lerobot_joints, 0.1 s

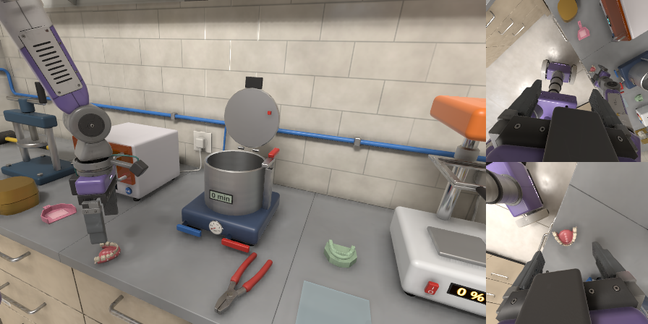R joints -21 47 -52 128 -125 -20 29, 344 -288 87, 0 -1 -100, 99 -16 0, 94. L joints -49 39 -16 53 -6 101 35, 424 -65 509, 0 0 -100, 0 -100 0, 94. Torso joints 372. Camera -205 -372 424, 86 -37 -36, -38 -92 5
{"right_j1.pos": -21.2, "right_j2.pos": 47.2, "right_j3.pos": -52.0, "right_j4.pos": 127.6, "right_j5.pos": -124.8, "right_j6.pos": -19.5, "right_j7.pos": 28.9, "right_grip.pos": 100, "left_j1.pos": -49.0, "left_j2.pos": 39.0, "left_j3.pos": -15.8, "left_j4.pos": 53.4, "left_j5.pos": -6.4, "left_j6.pos": 100.6, "left_j7.pos": 35.0, "left_grip.pos": 100, "t1.pos": 371.9}

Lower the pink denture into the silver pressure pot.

{"right_j1.pos": -20.8, "right_j2.pos": 46.9, "right_j3.pos": -51.8, "right_j4.pos": 127.6, "right_j5.pos": -124.7, "right_j6.pos": -19.6, "right_j7.pos": 28.5, "right_grip.pos": 100, "left_j1.pos": -49.0, "left_j2.pos": 39.0, "left_j3.pos": -15.8, "left_j4.pos": 53.4, "left_j5.pos": -6.5, "left_j6.pos": 100.5, "left_j7.pos": 35.0, "left_grip.pos": 100, "t1.pos": 372.0}
